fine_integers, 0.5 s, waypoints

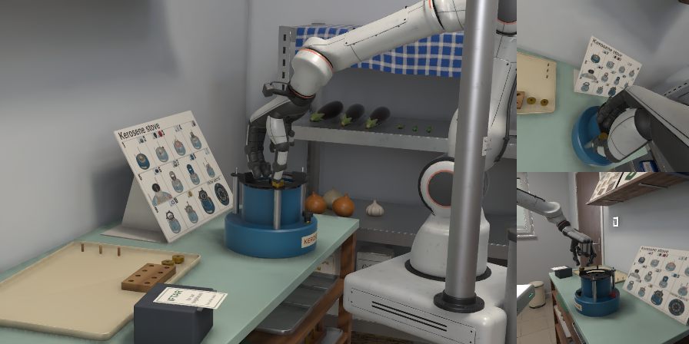R 485 81 206, -1 0 -100, 98 -19 0, 35, tips 21 39 177, 33 95 179, 9 94 178, -14 57 94, -30 56 84. Base. Camera -789 1433 607, 68 -70 -21, -72 -70 2
48541,8089,20563,-24231,-19988,102,3455,2119,3874,17654,3324,9478,17851,893,9440,17819,-1379,5676,9428,-3034,5564,8429,0,0,0

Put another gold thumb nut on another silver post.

55436,25176,11695,-21215,-23478,468,3604,2064,3884,17658,3329,9533,17826,891,9449,17824,-1382,5678,9426,-2985,5572,8417,11,-9,-1
